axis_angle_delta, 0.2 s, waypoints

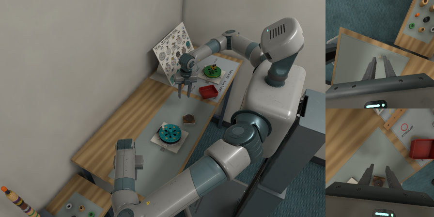R 494 -240 105, 0 0 -100, -79 -61 0, 45. L 490 352 50, 0 0 -100, 88 48 0, 26. Base. Camera 85 754 1139, 33 -59 -73, -87 -49 -1

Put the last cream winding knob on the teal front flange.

right position: 0.0 0.0 0.0; rotation: 0.95 -0.30 0.02 0.1
left position: 0.1 -0.1 -1.3; rotation: -0.92 -0.40 0.00 0.3
base: 0.0 0.0 0.0
